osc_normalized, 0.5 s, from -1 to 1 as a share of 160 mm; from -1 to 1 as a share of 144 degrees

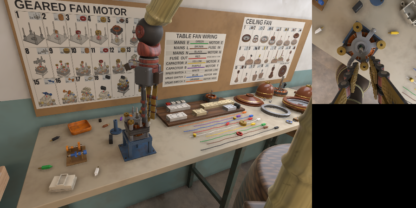R 378 393 169, 0 0 -100, 89 -45 0, 25. Camera -174 368 459, 91 -1 -41, 1 -100 4

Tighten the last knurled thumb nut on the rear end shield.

[-0.001, -0.004, 0.030, -0.001, 0.001, 0.227, 0.62]
